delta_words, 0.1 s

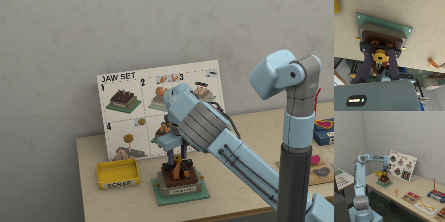R 5 952 1386, 0 100 -2, 79 1 61, 38. Base. Camera 1877, -2 50 87, 100 4 0

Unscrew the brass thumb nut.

R down 1 near 6 cw 15 B500500500
